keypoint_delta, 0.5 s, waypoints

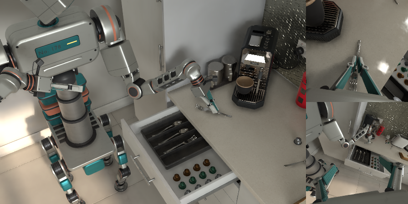R -392 1009 1148, 70 58 43, 70 -43 -57, 144. L 245 1345 1327, 48 85 -24, -45 0 -89, 7. Camera 1512, -4 69 72, 100 5 0

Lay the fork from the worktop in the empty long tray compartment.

R500500500 L492485484506500510498500498
